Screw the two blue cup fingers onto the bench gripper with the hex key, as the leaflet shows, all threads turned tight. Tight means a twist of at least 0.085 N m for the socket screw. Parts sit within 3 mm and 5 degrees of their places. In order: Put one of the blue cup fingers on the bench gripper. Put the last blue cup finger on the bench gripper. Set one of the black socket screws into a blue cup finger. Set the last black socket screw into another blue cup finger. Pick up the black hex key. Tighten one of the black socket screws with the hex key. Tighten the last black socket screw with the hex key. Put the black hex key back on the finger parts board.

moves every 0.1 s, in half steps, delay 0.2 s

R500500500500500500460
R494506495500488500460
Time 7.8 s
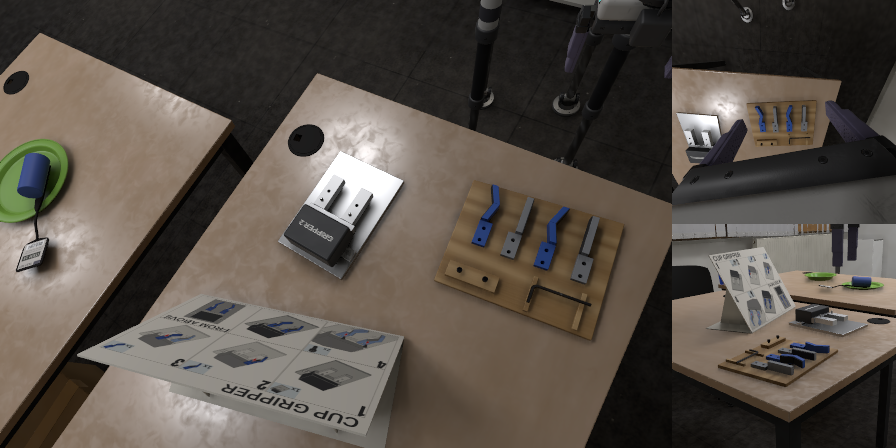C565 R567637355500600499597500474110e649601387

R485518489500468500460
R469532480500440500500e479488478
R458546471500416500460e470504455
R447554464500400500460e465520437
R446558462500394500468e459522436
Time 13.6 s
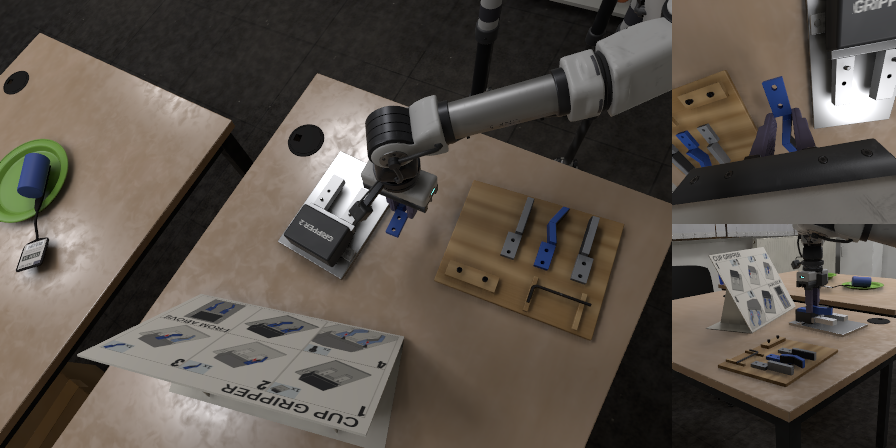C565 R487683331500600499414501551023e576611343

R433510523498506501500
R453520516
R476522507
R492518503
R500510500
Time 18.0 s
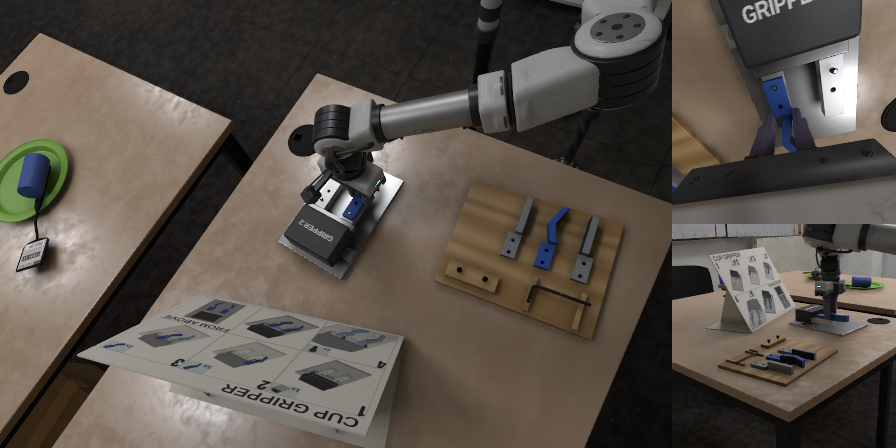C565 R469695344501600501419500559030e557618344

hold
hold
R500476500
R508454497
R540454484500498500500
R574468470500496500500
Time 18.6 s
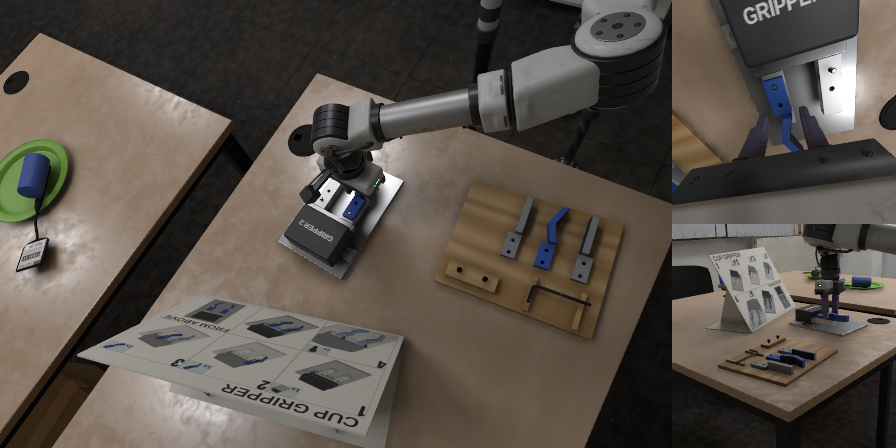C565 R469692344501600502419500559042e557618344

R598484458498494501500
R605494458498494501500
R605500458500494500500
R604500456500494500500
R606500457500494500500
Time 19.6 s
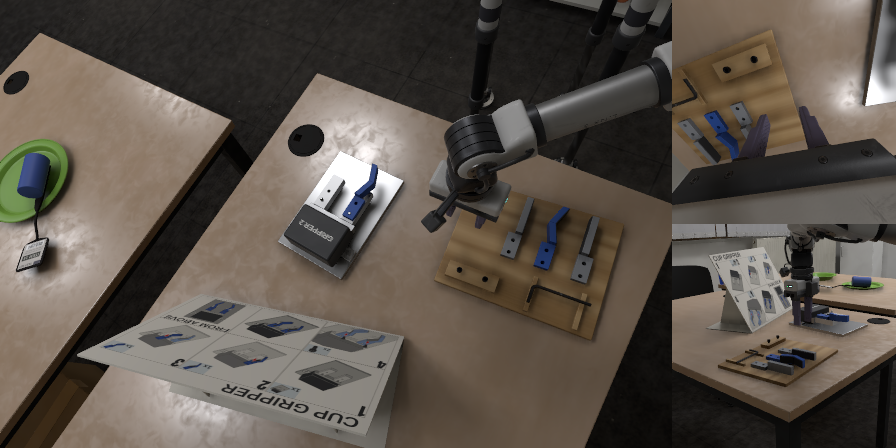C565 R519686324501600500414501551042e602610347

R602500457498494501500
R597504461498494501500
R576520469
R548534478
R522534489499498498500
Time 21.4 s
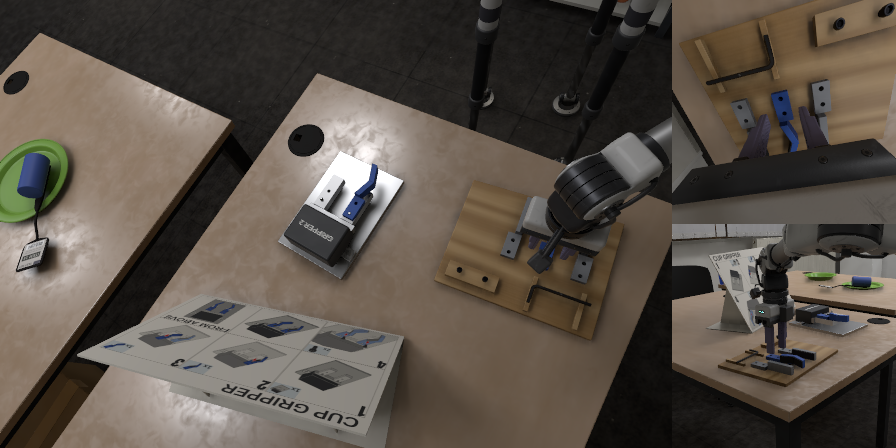C565 R550697311500600499410501543036e626615356

R500518500
R499508498
hold
hold
R500500500501500502464
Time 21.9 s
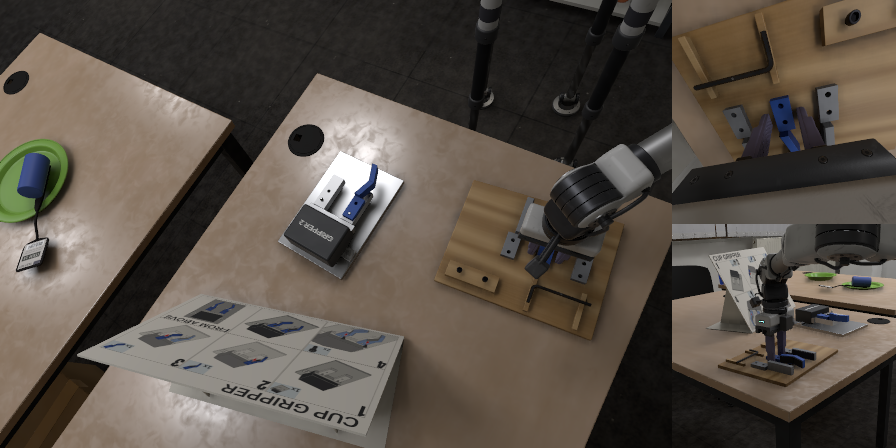C565 R550702311500600499410501543036e625618355

hold
hold
hold
hold
hold
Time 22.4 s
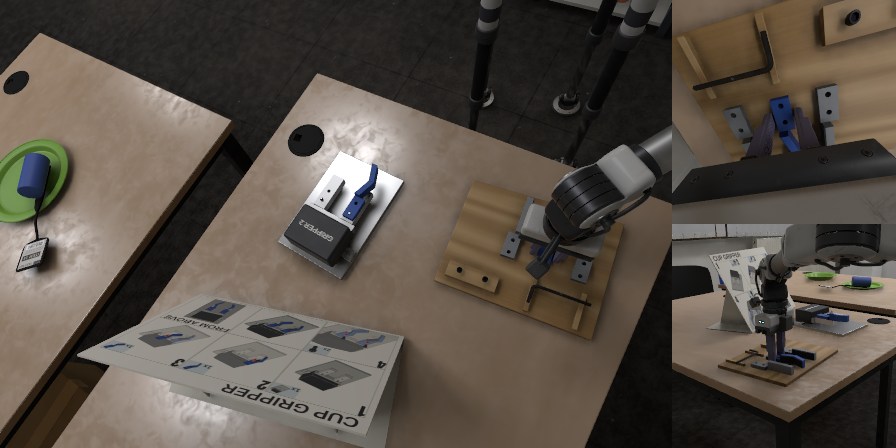C565 R550702311499600499410500543024e626619355

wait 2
R500478500
R498454501
R492428503
R483418507
R454436518500502497500
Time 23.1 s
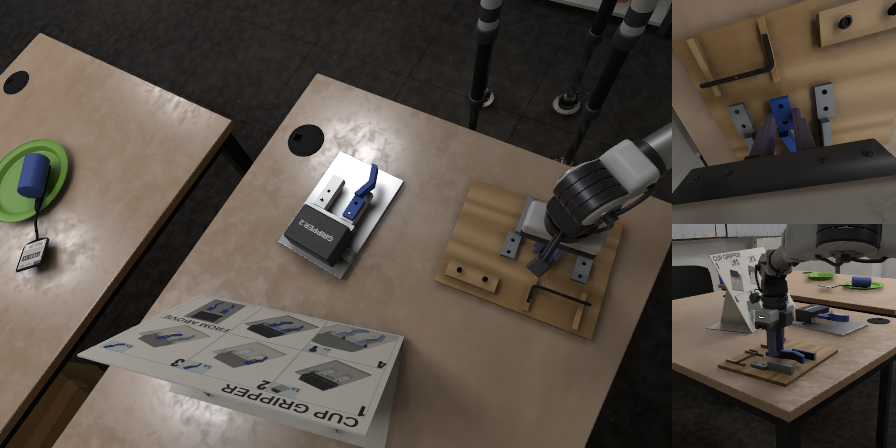C565 R550698311499600499410500543023e626616356

R423466530
R403490536502504499500
R402498538500504500500
R402500538500504500500
R402500538500504500500
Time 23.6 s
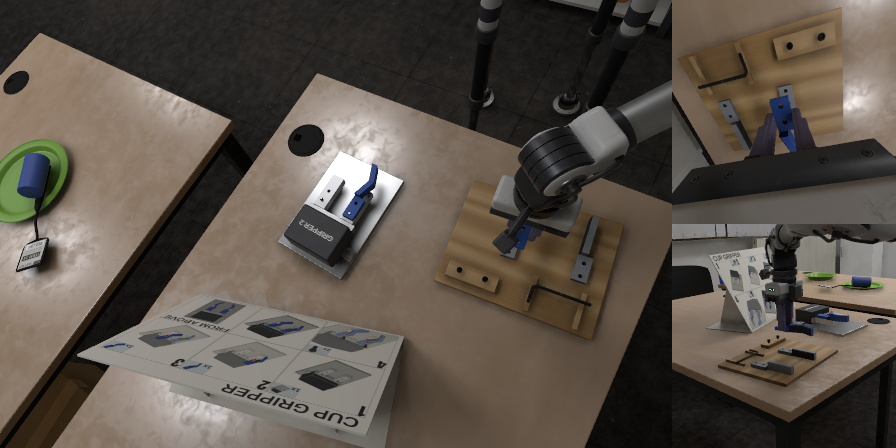C565 R535685316501600499411501545023e616609353

R400500539500504500500
R400500539498504501500
R402500538498504501500
R402500538500504500500
R402500538500504500500
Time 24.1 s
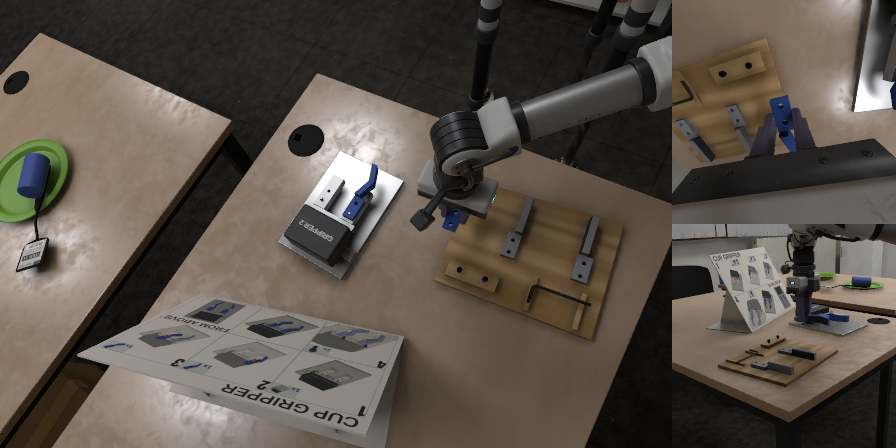C565 R509685326501600499412501548023e596609345

R402500538500504500500
R402500538501504502500
R402500538501504502500
R402500538498504501500
R402500538498504501500
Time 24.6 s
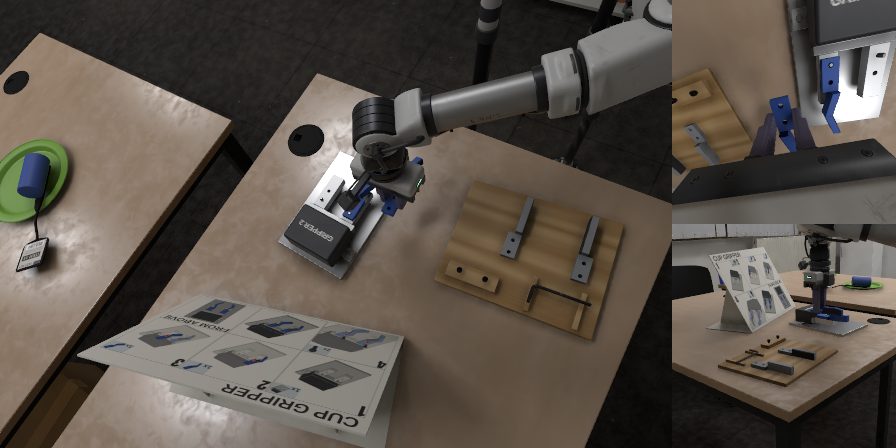C565 R483685336501600499414501551023e571611343

R404500538498504501500
R412502535500504500500
R431514527500504500500
R453524516
R477526509
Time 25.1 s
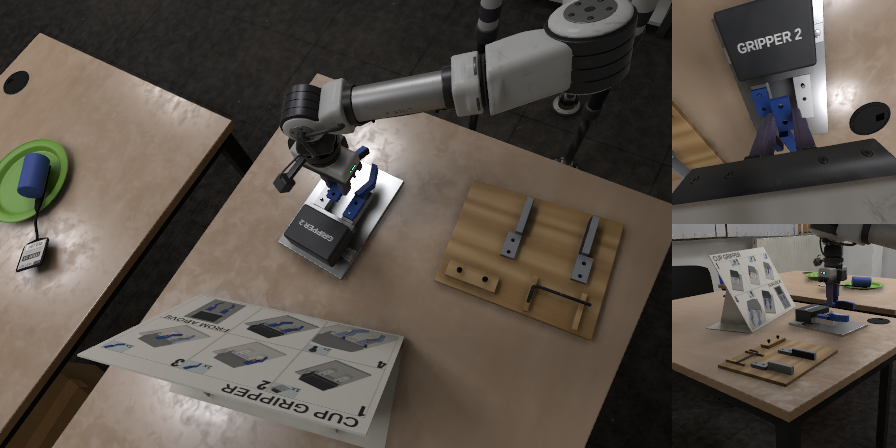C565 R458685346501600499416501554023e547615348

R492520503
R500512500
hold
hold
hold
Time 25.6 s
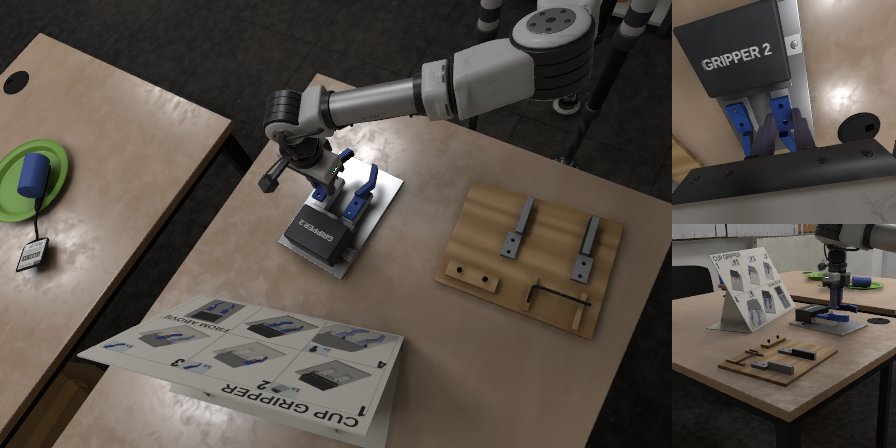C565 R451690348501600499416501555023e541618349

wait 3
R498498497
hold
R499504498
R501510502
R502512503
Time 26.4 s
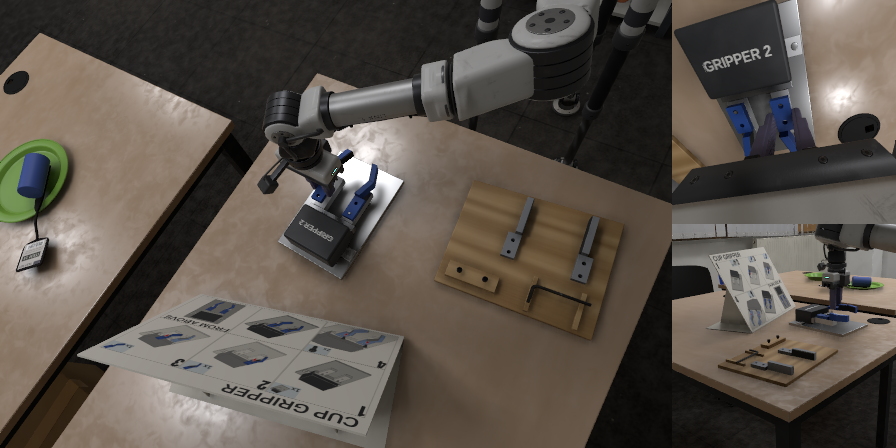C565 R451690348501600499416501555023e540619349

R505512504
R503510500
R499508498
hold
hold
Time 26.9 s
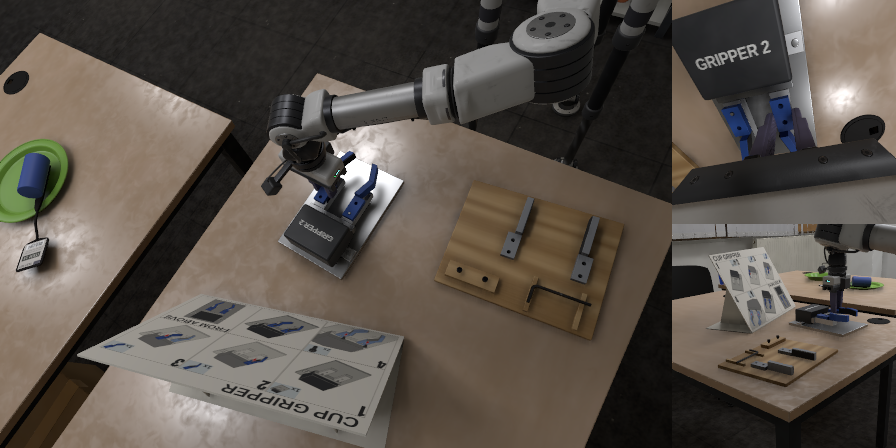C565 R452693348500600499417501555023e541620349

hold
R500506500
R500512500500500500519
R500510500
R500504500
hold
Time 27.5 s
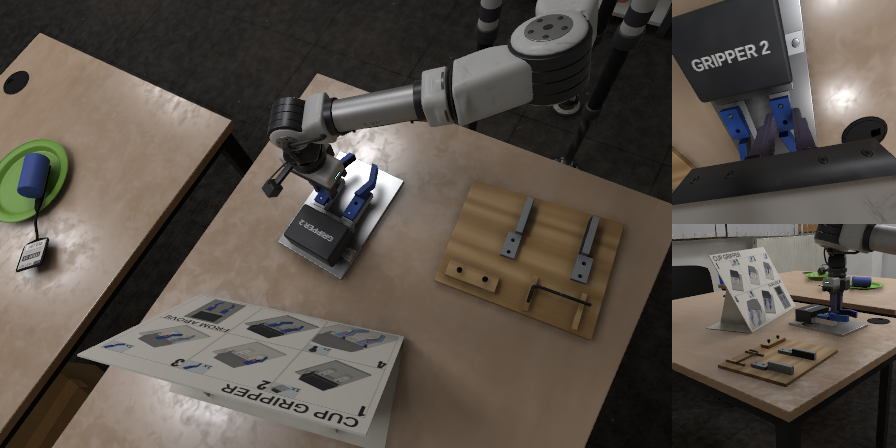C565 R451694348501600499416501555023e540621349

hold
hold
R500500500
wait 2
R502476499
R507456495500500500482
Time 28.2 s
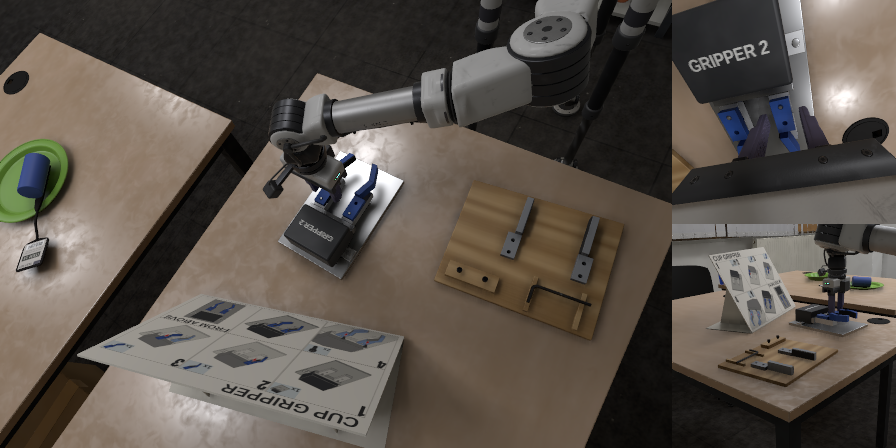C565 R451695348501600499416501555042e540621349

R533454474500498500500
R564472452500496500500
R585486437500496500500
R591494435500496500500
R591500435500494500500
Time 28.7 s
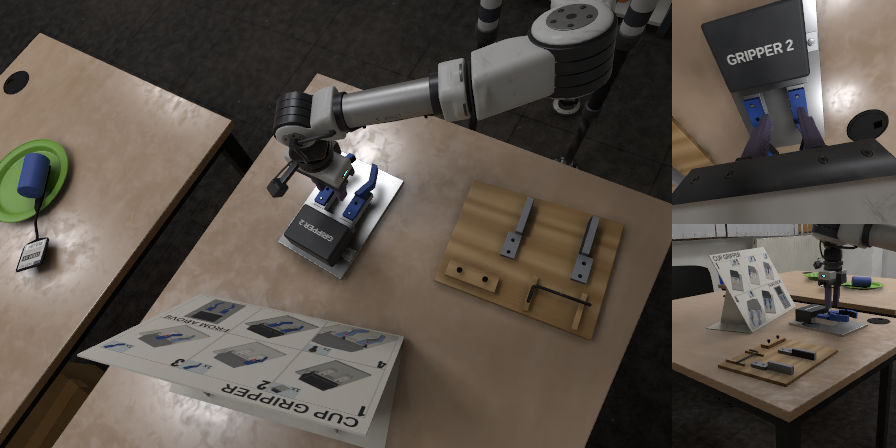C565 R458687343500600499416501554029e548616347

R590500434500494500500
R590500434500494500500
R593500434502494499500
R593500434502494499500
R590500434500494500500
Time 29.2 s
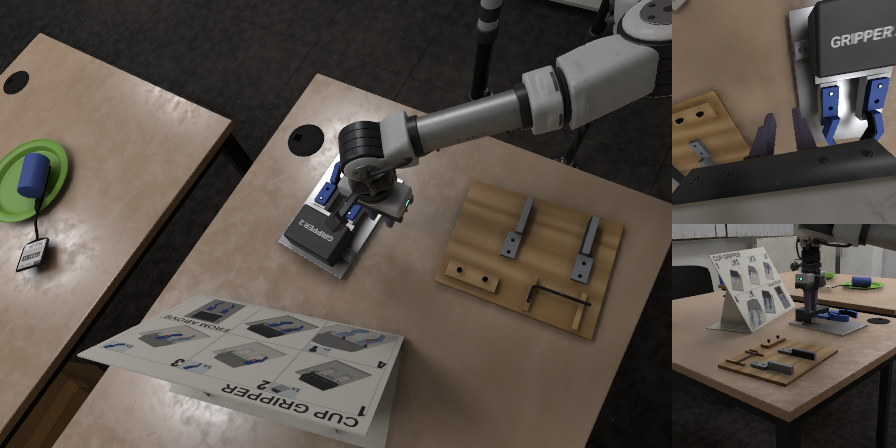C565 R482686326500600499413501550024e570614343

R589502435
R585504440500496500500
R567516453
R545528466499496498500
R522532482
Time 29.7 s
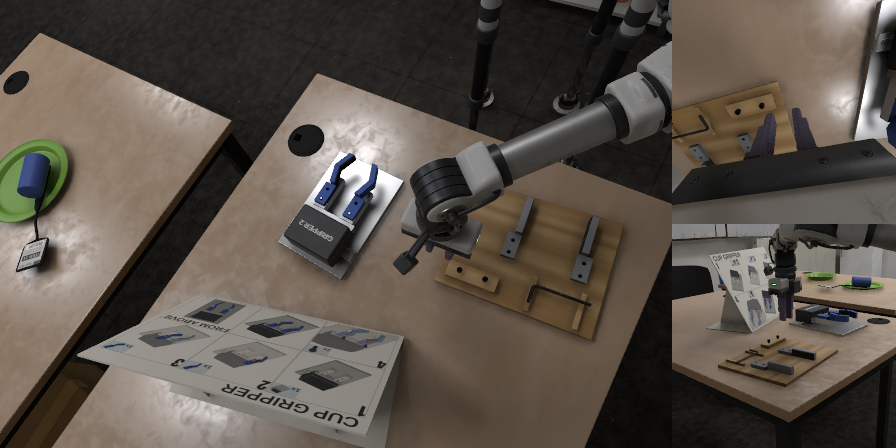C565 R506687309500600499411500546024e589614343

R507524495
R500514500500500500500
hold
hold
hold
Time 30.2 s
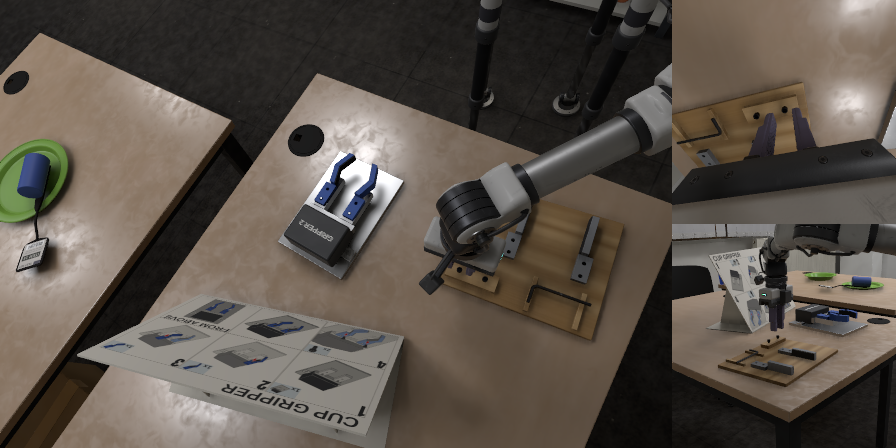C565 R512693305500600499410501544024e593617343

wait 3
R501514502
R500528503501500502500
R500530503
R500522500
R500512500
hold
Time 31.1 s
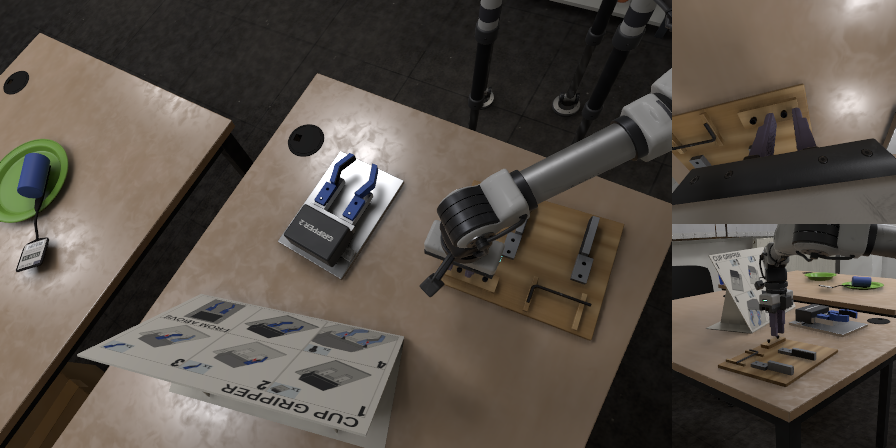C565 R512697305500600499410500544024e593619342

hold
R500500500500500500476
hold
hold
hold
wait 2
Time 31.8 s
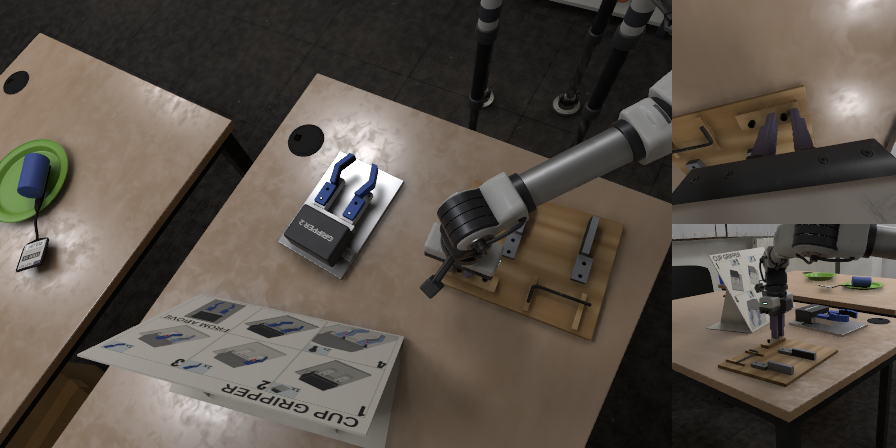C565 R512699305500600499410500544013e593620342

hold
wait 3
R500476500
R498450501
R487426509
R472418522500502500500
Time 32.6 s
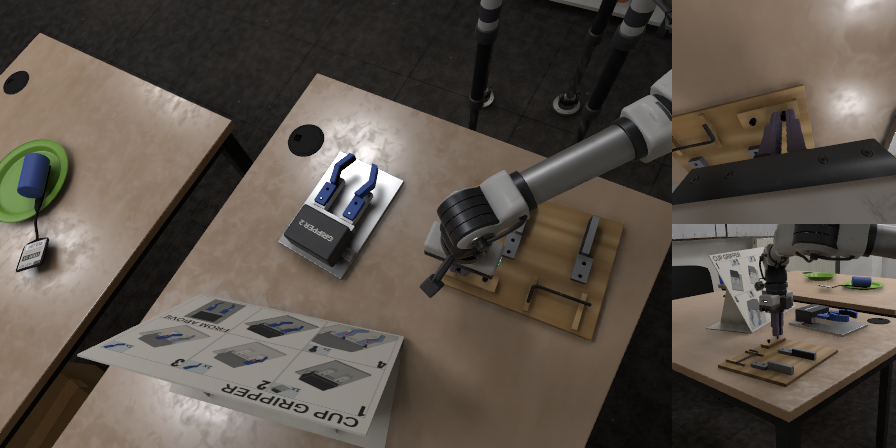C565 R512696305500600499410500544008e593619342

R447442543502506499500
R424474559502508499500
R409494569500508500500
R409496572500506500500
R410496571500506500500
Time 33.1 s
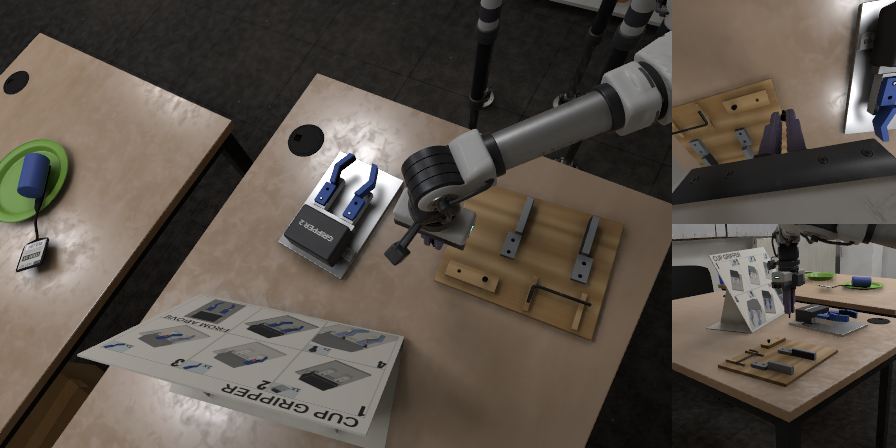C565 R499682315500600500412500548008e586612343

R411498568500508500500
R412500570500508500500
R417500566500506500500
R430508554500506500500
R449518539
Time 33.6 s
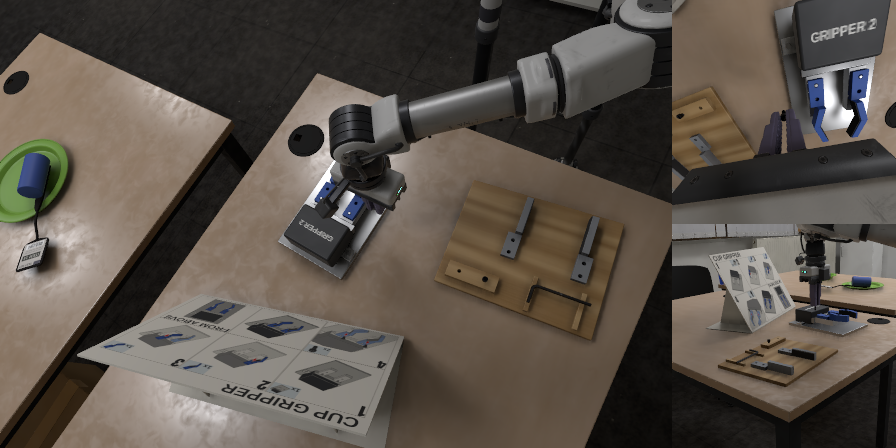C565 R476681333500600500415500553008e567611344

R472522520
R491520509
R500514503
hold
hold
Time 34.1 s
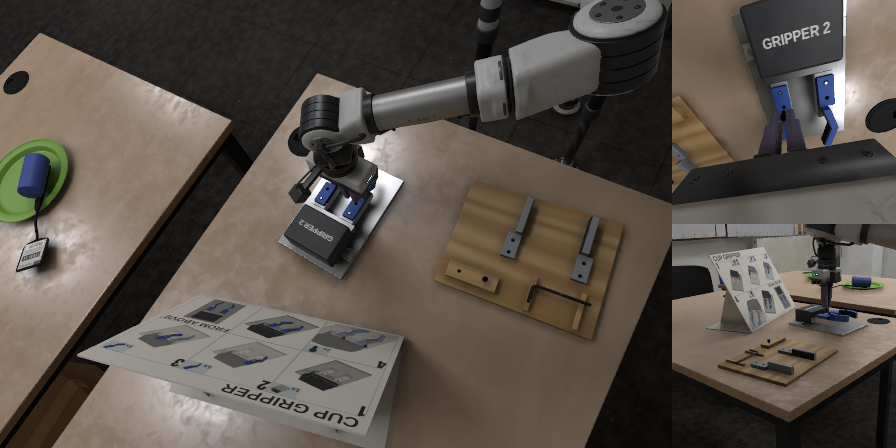C565 R466686340500600500417501555008e556614345

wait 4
R498504497
R495510493
R498514497
R503512500
R505510504
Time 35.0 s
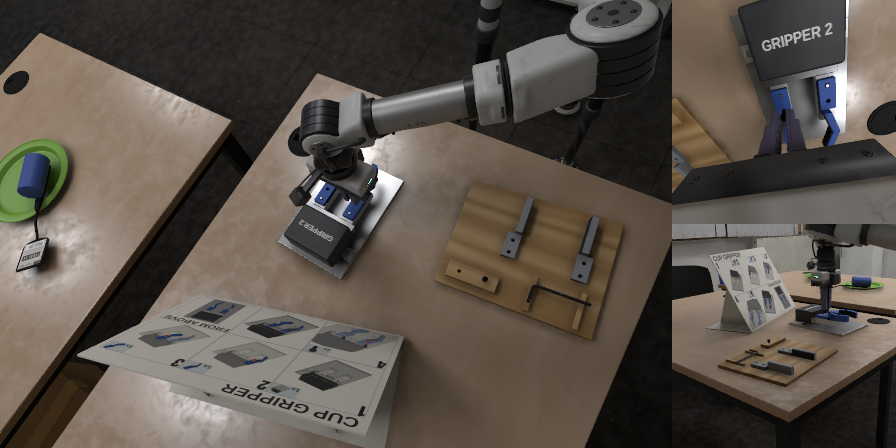C565 R466687340500600500417500555008e555615345

R504508502
R501508502
R499508498
hold
R500502500
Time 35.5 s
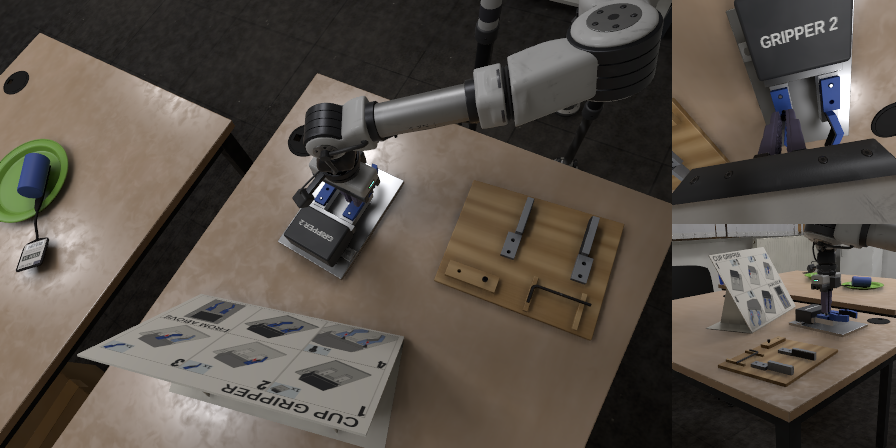C565 R467690340500600500417500555008e556616345

hold
hold
R500508500
R500514500500500500512
hold
R500504500
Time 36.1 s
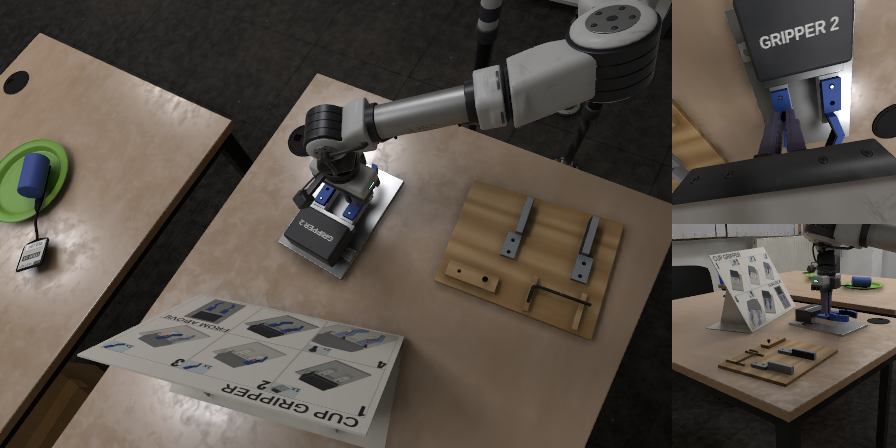C565 R467691340500600500417500555008e555616345

hold
hold
hold
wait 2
R502480499500500500504
R510462493
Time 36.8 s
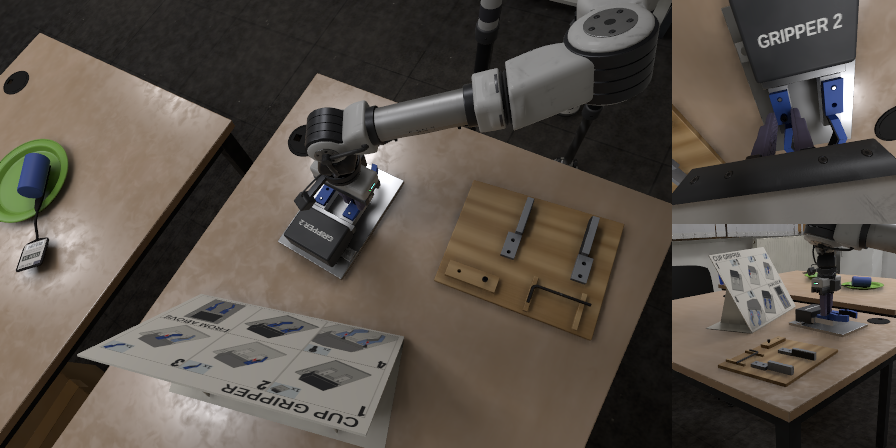C565 R466692340500600500417500555020e555617344

R536468472500498500500
R564486452500496500500
R580496441500494500500
R585498440500494500500
R585500437500494500500
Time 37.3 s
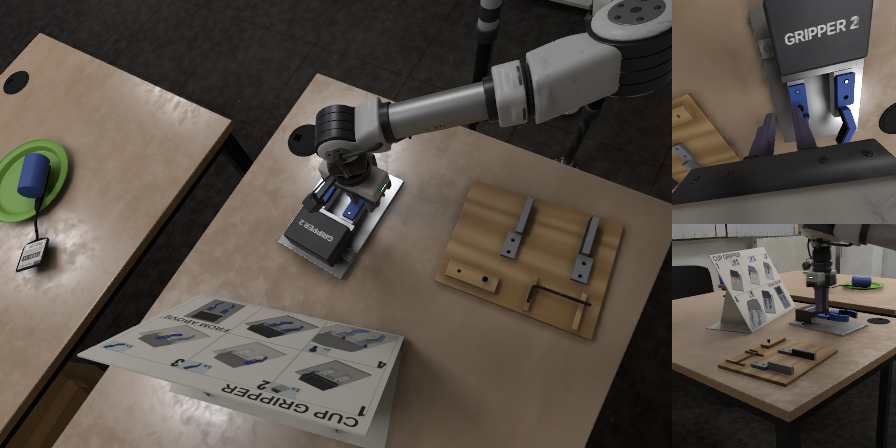C565 R474687335500600499416500554024e563614344

R584500438500494500500
R584500438500494500500
R585500440500494500500
R585500440500494500500
R584500438500494500500
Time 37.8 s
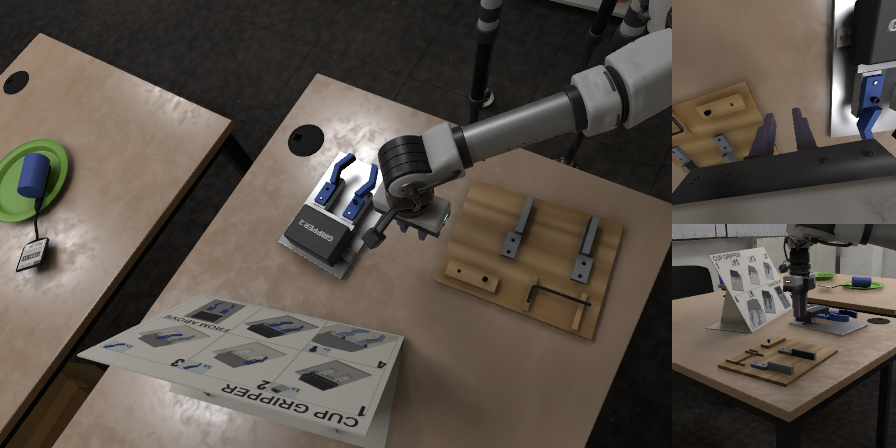C565 R494686320500600499413500550024e582613343

R580502441499494498500
R574506445499494498500
R557518460
R536530475500498500500
R516530488
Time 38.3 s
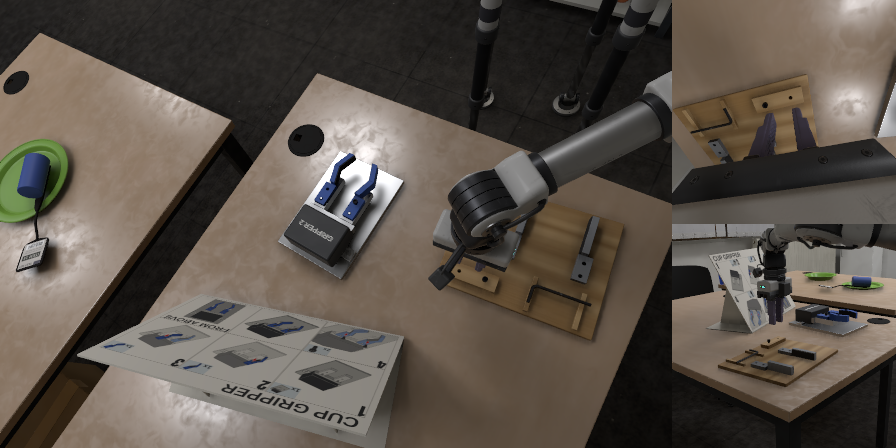C565 R517687303500600499410500544024e597613344

R505522497
R500512500
hold
hold
hold
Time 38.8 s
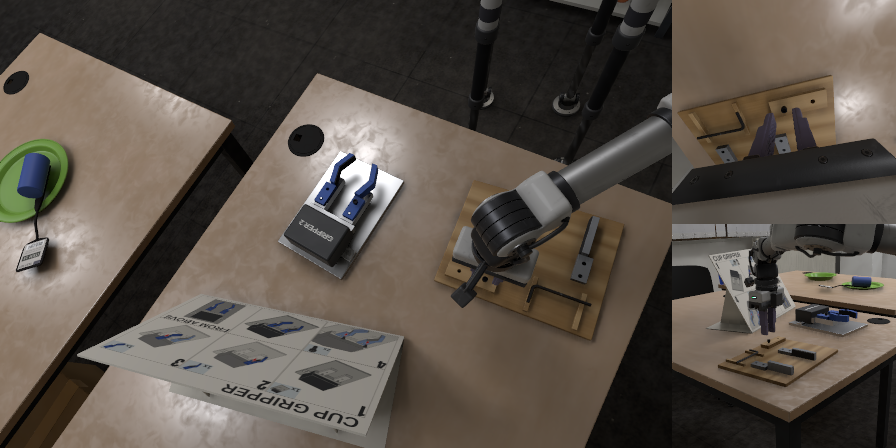C565 R522693300500600499410500544024e600617344

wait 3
R502514499
R503528500
R501532502
R498524501
R500512500
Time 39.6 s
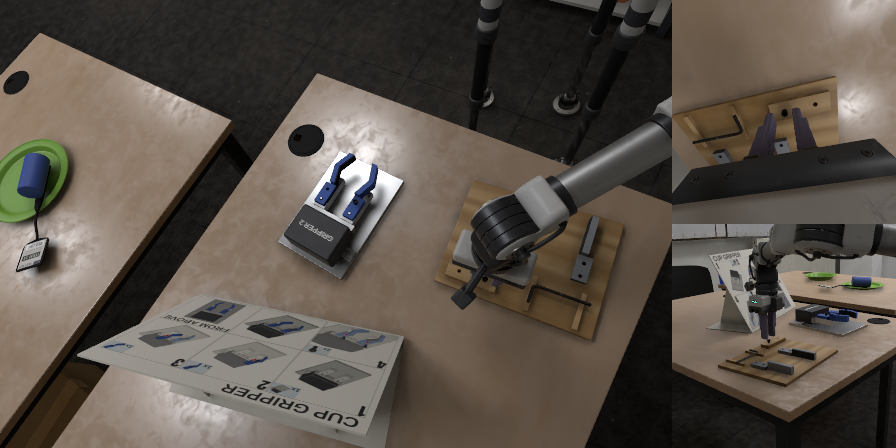C565 R523697300500600499410500544024e600618344

hold
hold
R500500500500500500476
hold
hold
hold
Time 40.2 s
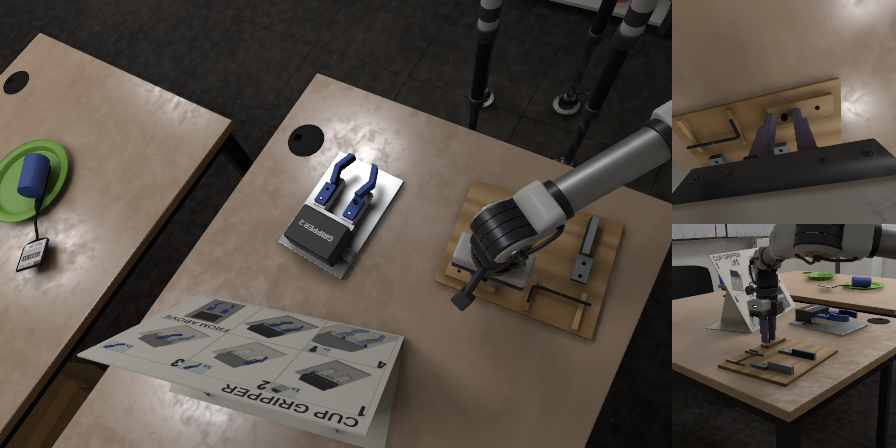C565 R523699300500600499410500544024e600620344

hold
hold
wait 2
R500478500
R498454501
R492430506
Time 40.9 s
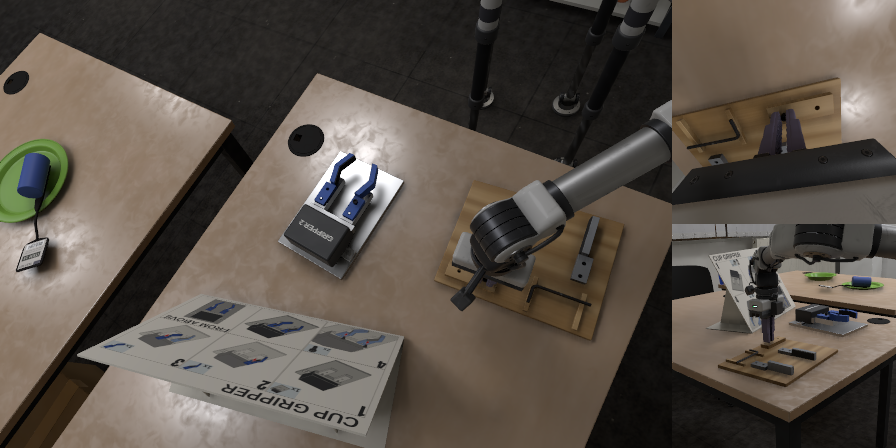C565 R523699300500600499410500544008e600620344

R479420515
R453440533500502500500
R427470552500504500500
R413492561502506499500
R412496562
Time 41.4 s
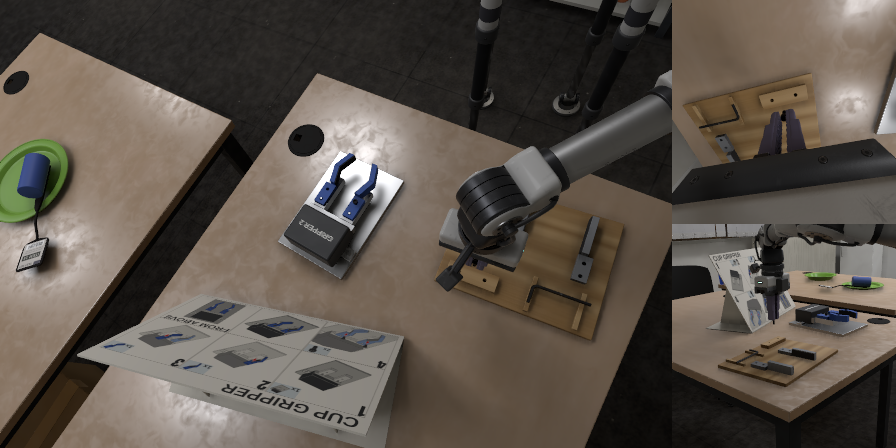C565 R516683305500600499410500544008e598612345

R413498561500504500500
R413498561498506501500
R412498562
R412498562501504502500
R412498562501506502500
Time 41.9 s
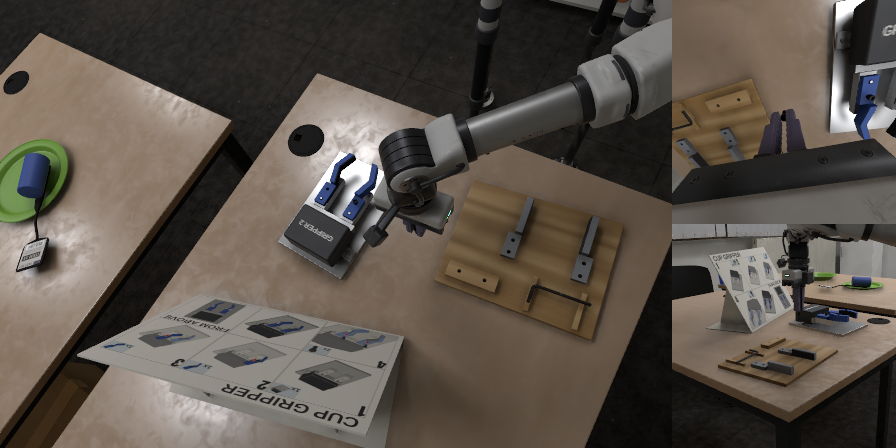C565 R495682319500600499412501548008e581610343

R412500560500506500500
R413498561500504500500
R413498561500504500500
R415498560500504500500
R420502557500504500500
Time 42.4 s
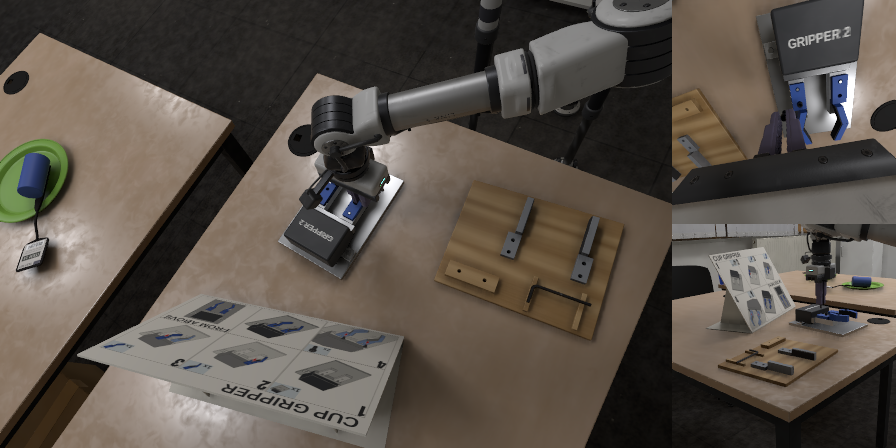C565 R469681337500600499415500552008e561611345

R436510545498504501500
R456520531
R477522516501502502500
R492520506
R500512500
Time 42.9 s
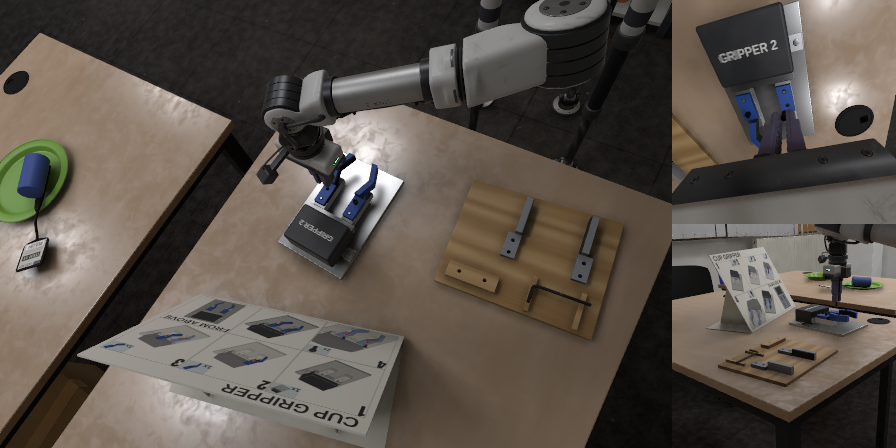C565 R452684349500600499416501555008e543614350

hold
hold
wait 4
R496506498
R495512496
R499514498
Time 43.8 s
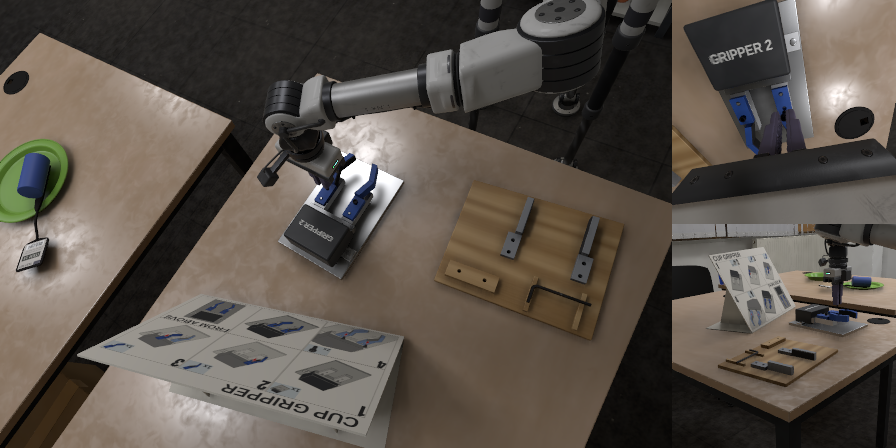C565 R452686349500600499416500555008e542615349

R502512503
R503510505
R504510502
R503510500
R499508498
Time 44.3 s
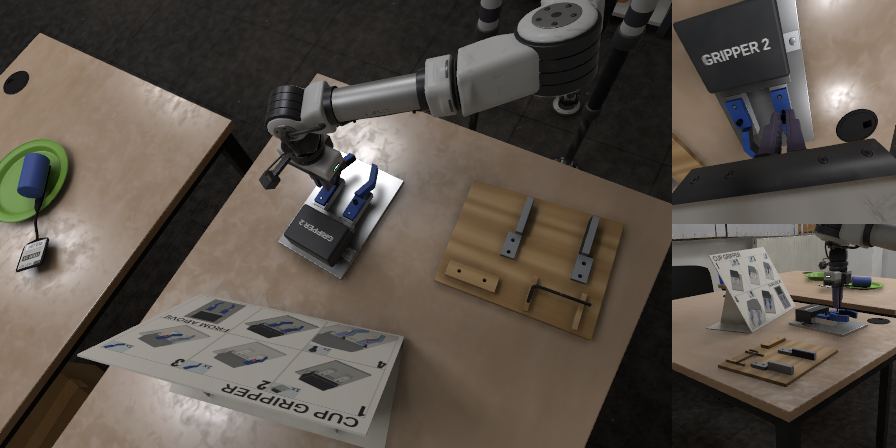C565 R452689349500600499416500555008e542617349

hold
hold
hold
R500506500
R500512500500500500512
R500512500
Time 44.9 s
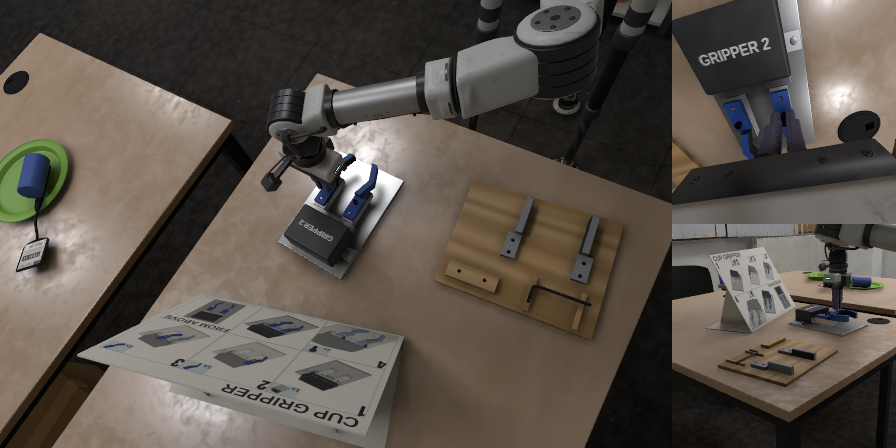C565 R452690349500600500416500555008e542617349

hold
hold
hold
hold
hold
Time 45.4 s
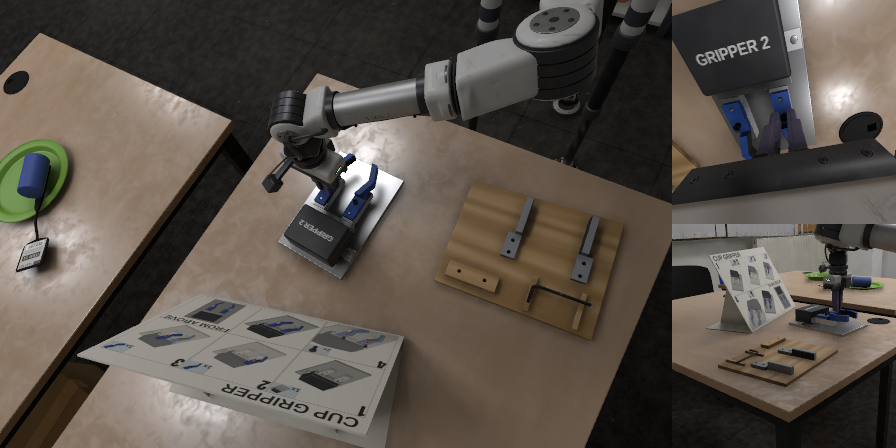C565 R452692349500600499416500555018e542618349

hold
hold
R500478500
R506458498498498501504
R532450482492484503500
R562460463487468506500
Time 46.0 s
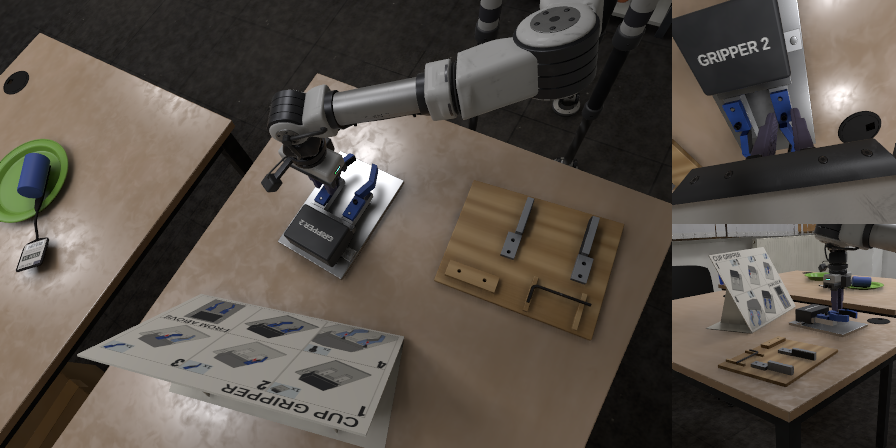C565 R452691349500600500416500555020e542618349

R583476448483458507500
R591492445480454507500e592476481
R596500445479452505500e591498480
R596502445478452503500e588512482
R594500443477452502500e575502491
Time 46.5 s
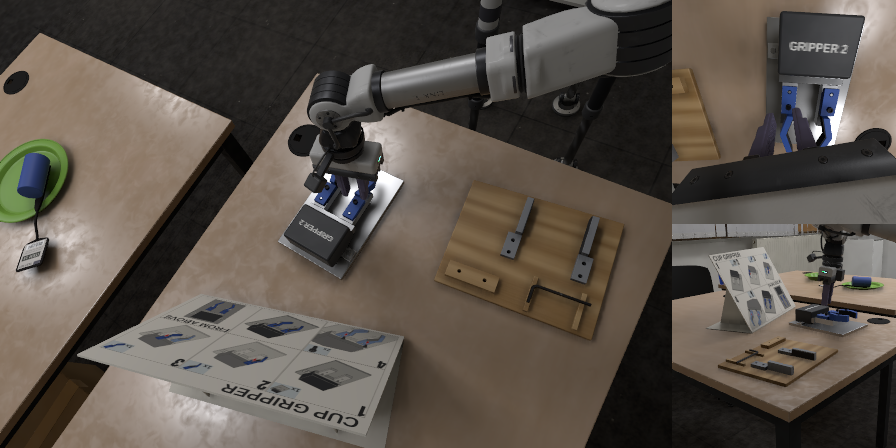C565 R471682338496599484403500525024e559608346

R594498443477452499500e565502495
R597498444478450496500e559504497
R596500445478450496500e550498501
R596500445478452493500e542490504
R596498445479452491500e539508499
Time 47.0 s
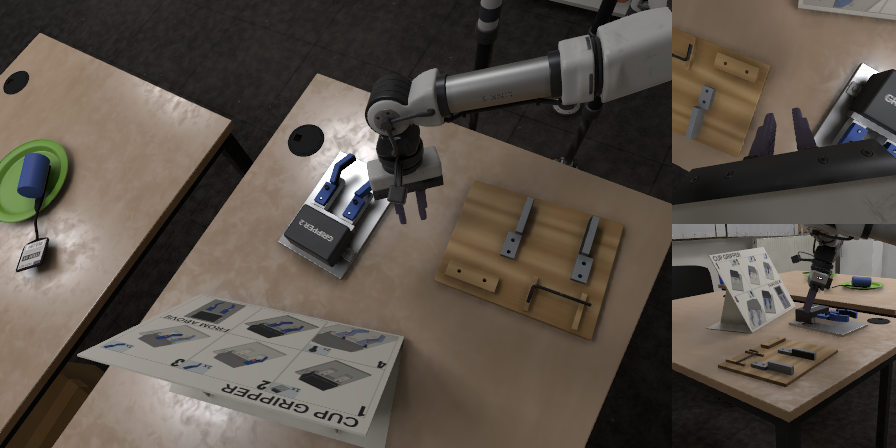C565 R496682324507593465402500481024e579609344

R596498445480452489500e533514499
R594500446480452489500
R596500445481452487500
R595498447481450484500
R597498446483450483500
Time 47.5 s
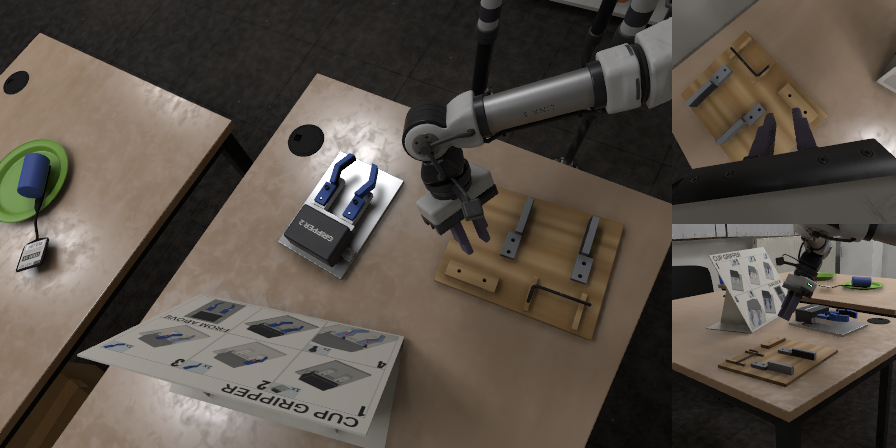C565 R521682309532584457420500441024e589610344

R592500447486452483500e498494501
R584508453488458484500e492500499
R568520462491466484500
R543540477496478491500
R517550490498490497500
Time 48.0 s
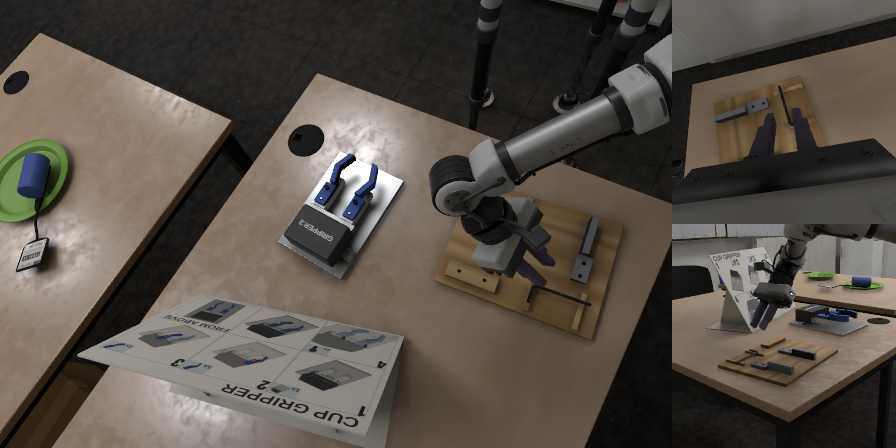C565 R543682297558573465448500414024e590609345

R503542498
R500528500
R498512501
hold
hold
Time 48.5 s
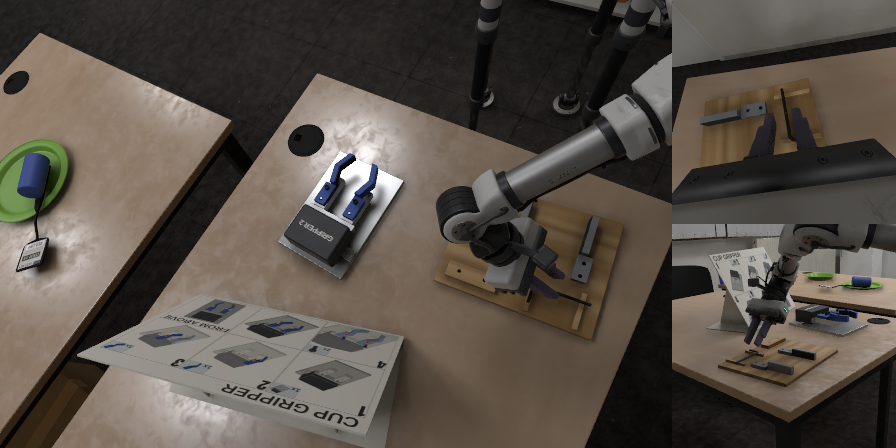C565 R549692294564570469458500409024e588615343

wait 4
R500514500
R498526501
R497532500
R497528500
R498522501
